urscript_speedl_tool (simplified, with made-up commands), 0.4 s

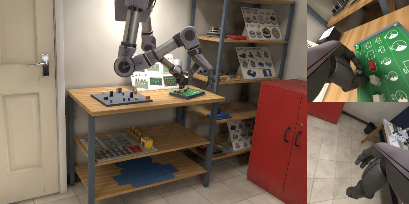R 216 281 1316, -21 98 -5, 98 21 -1, 60, tips 15 9 125, 24 84 126, 5 84 125, -14 85 122, -36 84 110. L 246 526 2279, 0 100 2, -42 2 -91, 7, tips 15 -31 123, 22 -61 125, 5 -43 73, -11 -40 65, -27 -38 58. Base. Camera 564, 2 27 96, 100 -6 0

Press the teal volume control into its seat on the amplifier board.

right: speedl(in_tool([0.000, 0.000, 0.000, 0.00, 0.00, 0.00]), a=5)
right: rq_move(95)
right: set_thumb([0.000, 0.000, 0.000])
right: set_index([0.000, 0.000, 0.000])
right: set_middle([0.000, 0.000, 0.000])
right: set_ring([0.000, 0.000, 0.000])
right: set_little([0.000, 0.000, 0.000])
left: speedl(in_tool([-0.001, -0.002, -0.070, 0.00, 0.00, 0.00]), a=5)
left: rq_move(247)
left: set_thumb([-0.001, 0.008, 0.004])
left: set_index([0.001, -0.009, 0.004])
left: set_middle([0.000, 0.000, 0.004])
left: set_ring([0.000, 0.000, 0.004])
left: set_little([0.000, 0.000, 0.003])
set_base([0.000, 0.000, 0.000])
